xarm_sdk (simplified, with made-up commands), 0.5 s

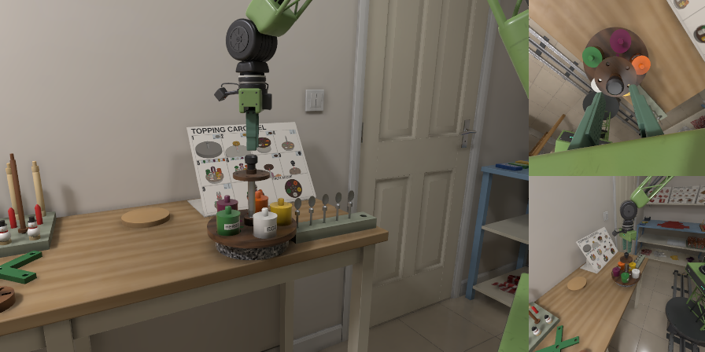R 722 52 244, 0 0 -100, 59 -81 0, 39. Base. Camera 154 669 376, 64 -74 -23, -76 -65 0
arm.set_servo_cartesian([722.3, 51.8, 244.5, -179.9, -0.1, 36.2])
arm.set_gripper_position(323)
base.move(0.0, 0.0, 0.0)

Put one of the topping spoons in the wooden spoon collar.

arm.set_servo_cartesian([709.3, 34.0, 250.9, -180.0, -0.2, 73.3])
arm.set_gripper_position(216)
base.move(0.0, -0.1, 0.0)
